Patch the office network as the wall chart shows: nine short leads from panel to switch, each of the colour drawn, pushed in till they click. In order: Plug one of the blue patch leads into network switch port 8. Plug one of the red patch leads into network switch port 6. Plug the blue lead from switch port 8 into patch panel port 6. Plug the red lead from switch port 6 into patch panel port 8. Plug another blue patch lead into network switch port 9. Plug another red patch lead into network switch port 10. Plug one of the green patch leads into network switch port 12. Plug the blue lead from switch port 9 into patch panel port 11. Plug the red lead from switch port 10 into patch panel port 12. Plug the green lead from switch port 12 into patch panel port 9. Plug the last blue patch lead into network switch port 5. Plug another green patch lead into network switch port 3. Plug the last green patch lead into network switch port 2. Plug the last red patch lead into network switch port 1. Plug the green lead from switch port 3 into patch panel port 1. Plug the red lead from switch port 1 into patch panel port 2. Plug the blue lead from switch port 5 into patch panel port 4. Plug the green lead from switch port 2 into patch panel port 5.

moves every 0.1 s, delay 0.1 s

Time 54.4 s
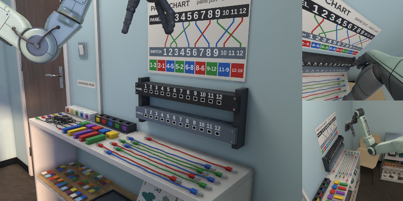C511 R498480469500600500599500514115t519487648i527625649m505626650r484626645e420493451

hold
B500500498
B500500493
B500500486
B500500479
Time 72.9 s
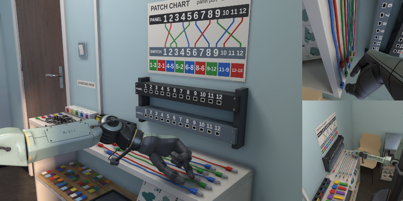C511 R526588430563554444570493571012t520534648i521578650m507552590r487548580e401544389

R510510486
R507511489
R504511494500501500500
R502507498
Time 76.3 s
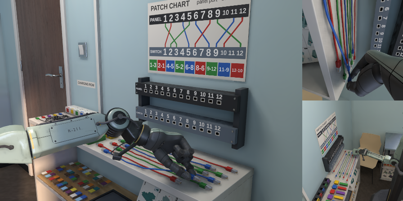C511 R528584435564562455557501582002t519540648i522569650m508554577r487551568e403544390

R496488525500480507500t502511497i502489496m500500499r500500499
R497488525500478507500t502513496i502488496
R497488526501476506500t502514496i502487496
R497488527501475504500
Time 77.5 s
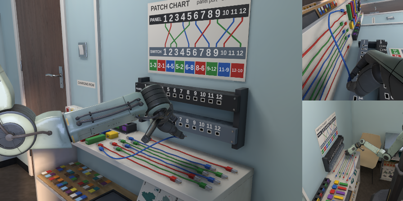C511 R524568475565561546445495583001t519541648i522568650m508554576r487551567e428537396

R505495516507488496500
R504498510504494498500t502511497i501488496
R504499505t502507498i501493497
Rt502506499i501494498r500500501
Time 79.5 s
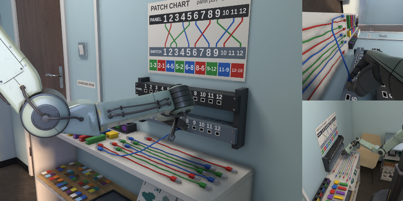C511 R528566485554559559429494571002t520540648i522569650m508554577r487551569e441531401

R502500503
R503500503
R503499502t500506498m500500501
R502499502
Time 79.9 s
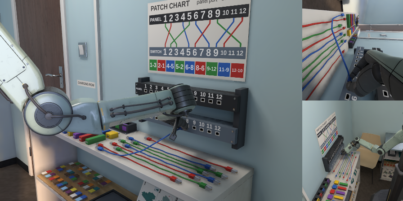C511 R529566486554559559429494571002t520540648i522569650m508554577r487551569e442530402

Rt499507498i501492497
Rt500509498i502491497m500500499r500500499
Rt500510498i502489497
Rt500512497i502488496
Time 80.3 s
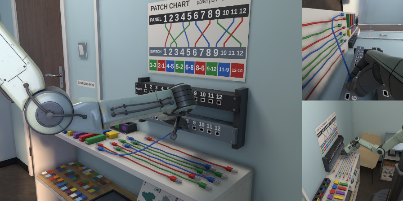C511 R529566486554559559429494571002t520540648i522568650m508554577r487551568e442530402

Rt500513496i501487495m500500499
Rt501514496i502486495
hold
Rt501517495i503483494
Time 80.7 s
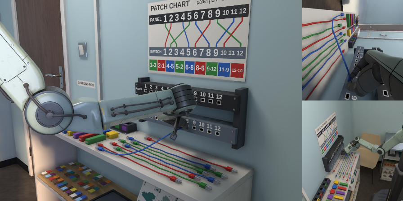C511 R529566486554559559429494571001t519541648i522568650m509554576r487551568e442530402

R502500502t503528489i505472487m500500501r500500501
R503500503t504536484i507465482
R505500505r499500500
R507500507i507465482m500500499r500500499
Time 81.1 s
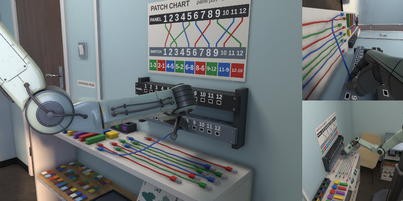C511 R530566486554559559429494571000t519542648i522568650m509554577r487551569e443529402

R508500508
R509500509
R510500511
R509501510
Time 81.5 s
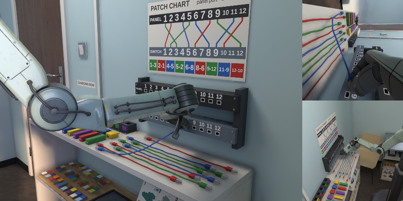C511 R531566488554560559429493571000t520542648i522568650m509554576r487551568e445527404

R509501510
hold
hold
R505501505t501518494i503481493
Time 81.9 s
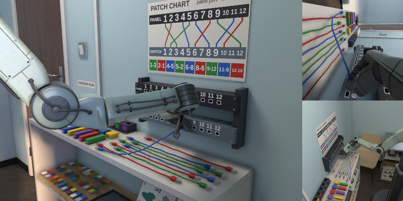C511 R532566488554560559429494571000t520542648i522568650m509554576r487551568e446527404

R501500500500500500500t499500500i500499500
R499499499t500499500i500501500
R498496498
R495490495500500499500t501500499i500500499
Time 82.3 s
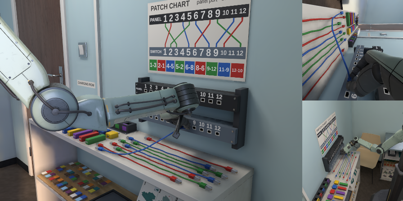C511 R531566488554560559429494570003t520540648i522569650m509554576r487551568e444528403

R491484493500501499500i500501499
R484483494499504503500t500496500i499505500m500500501r500499501
R477486498497507508500t500494501i499508501m500499506r500498506
R469495505495511514500t499495501m500499505r500497508
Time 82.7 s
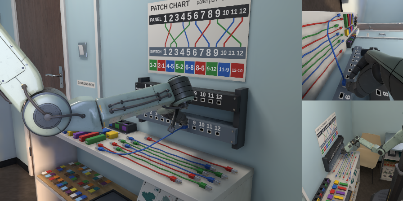C511 R526559485554562556433493574006t520538648i522572650m509554576r487551568e437532401

R464503511494515518500i499504500m499499508r500498508
R462508514494518520500m499500505r500499506
R462511515494520520500m499501505r500500504
R462513515494520519500m500500503
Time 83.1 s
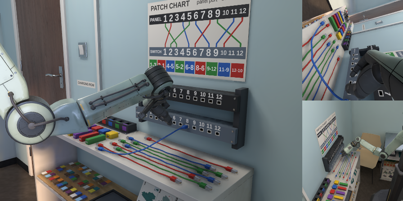C511 R510562489546581537456485588012t520534649i521578650m508552585r487548578e426537402

R463514515495521518500m500500503
R463514515496522518500m500500503r500500501
R464513514497522517500
R465513513497521516500m500500502
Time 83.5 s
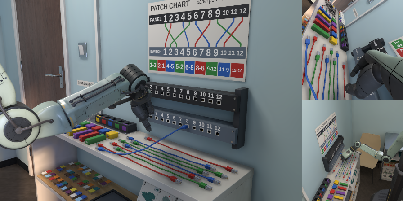C511 R493568495531593518491484598012t520534649i521578650m508553588r487548580e417540403

R465513513498522515500
R465514513499523514500
R465514513500523514500
R464515513500523514500
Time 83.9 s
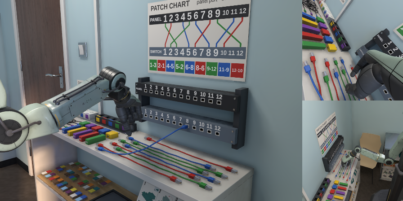C511 R477574500513599508527489596012t520534649i521578650m508552590r487548580e409541403

R464514513501523513500
R464514512502522512500
R466514511502521511500
R473511508502517509500
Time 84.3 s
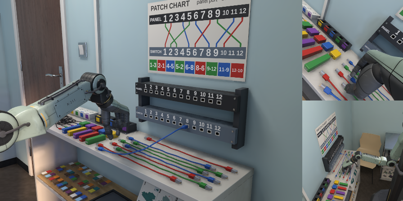C511 R460581506497600507559496580012t520534649i521578650m508552590r487548580e403542402

R482508505501511506500
R491504503501506503500
hold
R500500500
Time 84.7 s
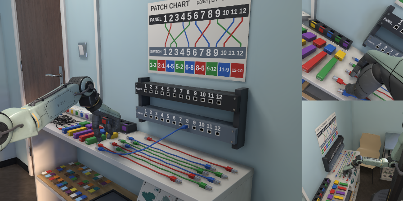C511 R453584508491599510571499570012t520534649i521578650m508552590r487548580e402543402

hold
hold
R496505504
R491512509499501501500
R490514511
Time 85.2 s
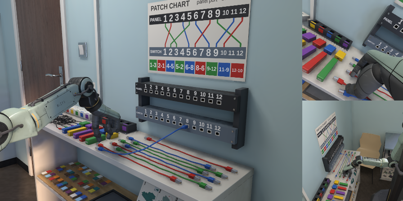C511 R452585509490599510571500570012t520534649i521578650m508552590r487548580e402542403

R492513509
R497509506
R502505505
R505502505
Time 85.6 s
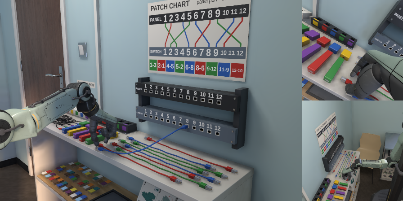C511 R450590513490599509571501570012t520534649i521578650m508552590r487548580e402542405

R505502505
R504500503
hold
R499501499
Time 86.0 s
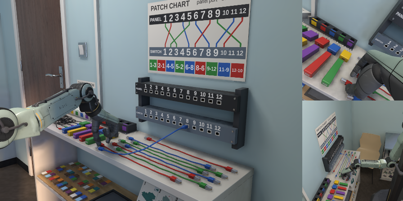C511 R452591515490599509571501570012t520534649i521578650m508552590r487548580e403541407

R498502498
R497503497
R498504498
R499503499
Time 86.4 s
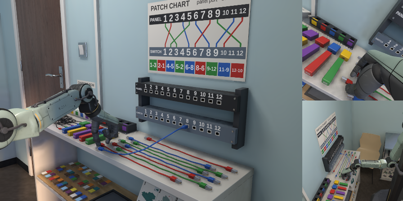C511 R451592514490599510571501570012t520534649i521578650m508552590r487548580e402542406

hold
hold
Rt500502500i500498500
Rt500505500i501495500
hold
